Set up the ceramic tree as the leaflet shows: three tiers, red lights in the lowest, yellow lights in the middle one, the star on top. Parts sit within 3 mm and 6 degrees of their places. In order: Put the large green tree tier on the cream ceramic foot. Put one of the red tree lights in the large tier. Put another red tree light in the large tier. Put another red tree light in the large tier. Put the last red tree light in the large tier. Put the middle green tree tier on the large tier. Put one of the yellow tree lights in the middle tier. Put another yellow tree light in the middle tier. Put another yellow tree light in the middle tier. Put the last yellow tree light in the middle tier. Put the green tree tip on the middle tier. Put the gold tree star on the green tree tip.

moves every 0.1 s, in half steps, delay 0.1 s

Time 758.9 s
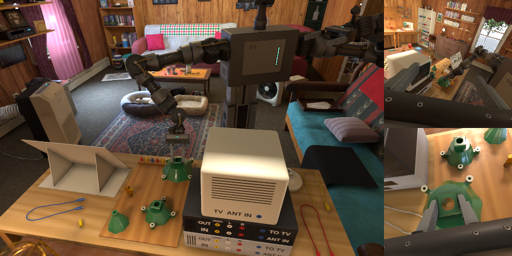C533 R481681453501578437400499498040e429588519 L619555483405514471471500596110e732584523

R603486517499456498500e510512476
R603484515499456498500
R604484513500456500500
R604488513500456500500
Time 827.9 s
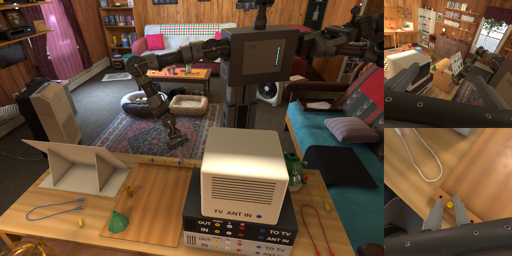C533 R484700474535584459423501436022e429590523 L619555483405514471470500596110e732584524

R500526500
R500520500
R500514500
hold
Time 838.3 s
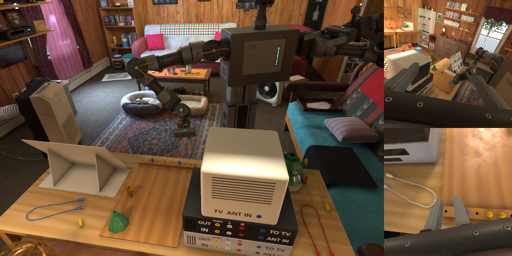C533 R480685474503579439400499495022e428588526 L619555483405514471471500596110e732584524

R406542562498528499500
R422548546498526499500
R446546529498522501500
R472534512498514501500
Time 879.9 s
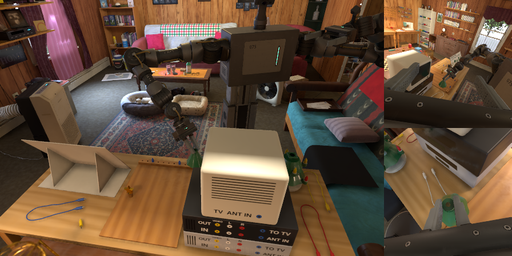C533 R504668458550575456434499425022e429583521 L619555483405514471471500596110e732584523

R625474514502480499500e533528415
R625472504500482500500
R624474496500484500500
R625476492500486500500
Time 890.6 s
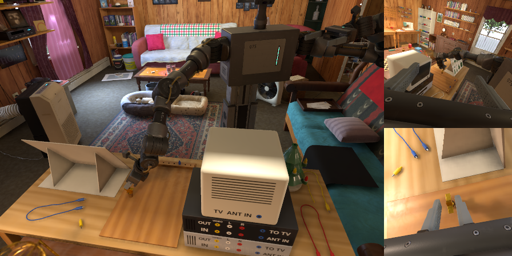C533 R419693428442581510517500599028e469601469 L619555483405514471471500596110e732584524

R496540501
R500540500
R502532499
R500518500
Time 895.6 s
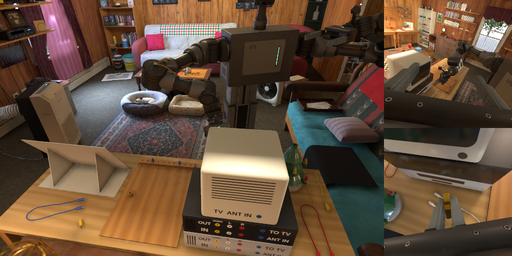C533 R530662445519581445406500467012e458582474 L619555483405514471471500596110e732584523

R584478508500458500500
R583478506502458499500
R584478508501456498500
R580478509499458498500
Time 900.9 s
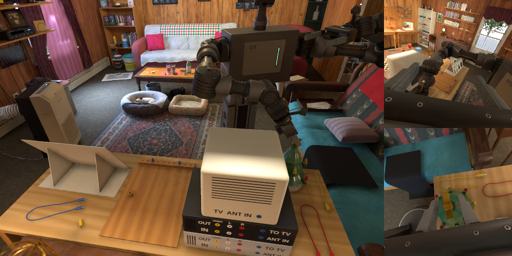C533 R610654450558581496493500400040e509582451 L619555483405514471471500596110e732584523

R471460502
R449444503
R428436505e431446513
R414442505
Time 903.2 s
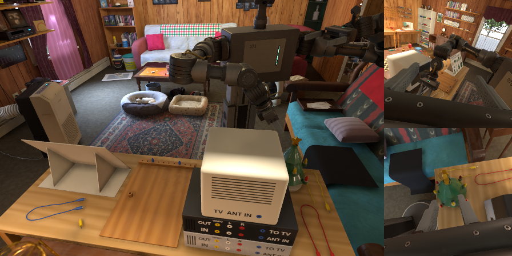C533 R589638452558581495493499400040e488570456 L619555483405514471471500596110e732583524

done
